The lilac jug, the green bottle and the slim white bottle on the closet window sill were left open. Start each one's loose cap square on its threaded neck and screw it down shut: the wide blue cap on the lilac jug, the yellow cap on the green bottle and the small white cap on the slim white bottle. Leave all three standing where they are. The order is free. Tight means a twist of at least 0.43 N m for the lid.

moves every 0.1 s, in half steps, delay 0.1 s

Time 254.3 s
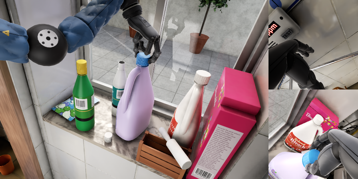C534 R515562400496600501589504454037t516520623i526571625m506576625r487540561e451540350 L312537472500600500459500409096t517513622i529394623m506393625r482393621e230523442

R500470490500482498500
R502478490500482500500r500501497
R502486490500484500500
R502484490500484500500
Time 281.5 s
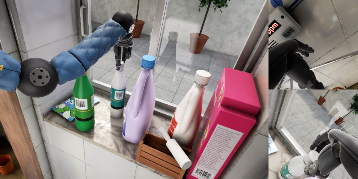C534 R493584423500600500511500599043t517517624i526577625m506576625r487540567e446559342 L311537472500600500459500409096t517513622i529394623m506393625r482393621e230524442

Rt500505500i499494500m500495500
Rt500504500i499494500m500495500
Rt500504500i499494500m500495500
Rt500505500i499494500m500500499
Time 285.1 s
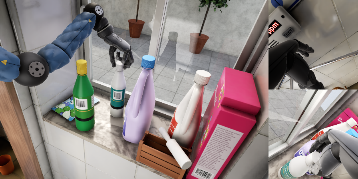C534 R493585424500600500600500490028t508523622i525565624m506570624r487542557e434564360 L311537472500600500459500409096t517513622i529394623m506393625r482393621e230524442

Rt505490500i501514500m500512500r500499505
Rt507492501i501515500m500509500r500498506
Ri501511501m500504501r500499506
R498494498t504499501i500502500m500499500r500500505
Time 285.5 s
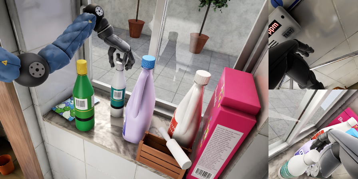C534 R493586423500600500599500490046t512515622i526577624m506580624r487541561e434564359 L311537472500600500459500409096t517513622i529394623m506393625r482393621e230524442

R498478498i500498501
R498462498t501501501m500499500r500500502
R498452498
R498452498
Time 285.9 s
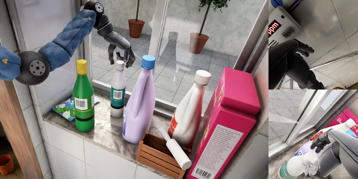C534 R493582423500600500599500490048t516514623i526579625m506579624r487540566e434562360 L311537472500600500459500409096t517513622i529394623m506393625r482393621e230524442

R498468498
hold
hold
hold
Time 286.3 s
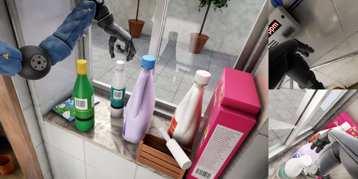C534 R493576424500600500600500490047t516515624i526578625m506579624r487540566e435559362 L311537472500600500459500409096t517513622i529394623m506393625r482393621e230524442

R488486488500494500500
R476472476500488500500
R463458465500482500500
R456450458500480500500
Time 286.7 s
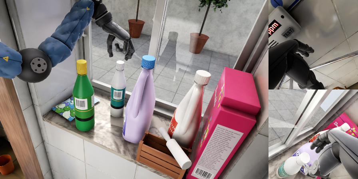C534 R491573422500600500600500494047t516515624i526578625m506579624r487540566e436561359 L311537472500600500459500409096t517513622i529394623m506393625r482393621e230524442

R462456463500482500500
R472466473500486500500
R477468482500486500500e467518527
R477470480500488500500e428530565
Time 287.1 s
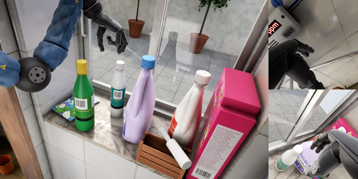C534 R483564414501600500600499508047t516515624i526578625m506579624r487540566e437564354 L311537472500600500459500409096t517513622i529394623m506393625r482393621e230524442

R470470475498488502500e412524576
R463460465498484502500e412506578
R464458461498484500500e421492570
R471468467498488500500e443488551
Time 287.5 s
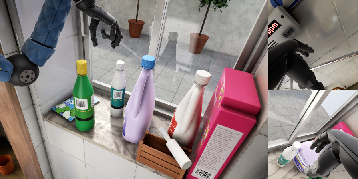C534 R477557409500600501598500519047t516515624i526578625m506579624r487540566e421569368 L311537472500600500459500409096t517513622i529394623m506393625r482393621e231524442

R481480479498492500500e466488531
Re485492514
hold
R500496498
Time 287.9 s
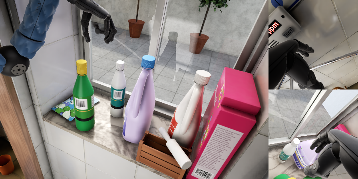C534 R473553405500600500597500525047t516515624i526578625m506579624r487540566e412567375 L311537472500600500459500409096t517513622i529394623m506393625r482393621e230523442

hold
hold
hold
R501496496
R503496496
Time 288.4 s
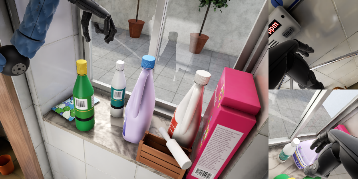C534 R473553405500600500597500525047t516515624i526578625m506579624r487540566e412567375 L311537472500600500459500409096t517513622i529394623m506393625r482393621e230524442

hold
hold
hold
hold
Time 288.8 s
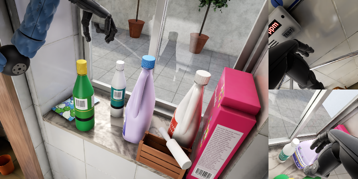C534 R473552405500600500597500525047t516515624i526578625m506579624r487540566e412567375 L311537472500600500459500409096t517513622i529394623m506393625r482393621e230524442

hold
hold
hold
hold
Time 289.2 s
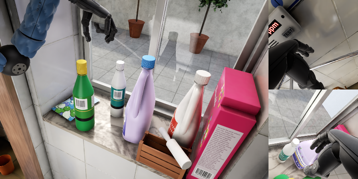C534 R473552405500600500597500525047t516515624i526578625m506579624r487540566e412567375 L311537472500600500459500409096t517513622i529394623m506393625r482393621e230523442

hold
hold
hold
hold
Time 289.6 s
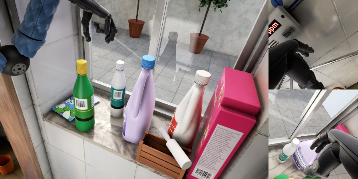C534 R473552405500600500597500525047t516515624i526578625m506579624r487540566e412567375 L311537472500600500459500409096t517513622i529394623m506393625r482393621e230523442

done
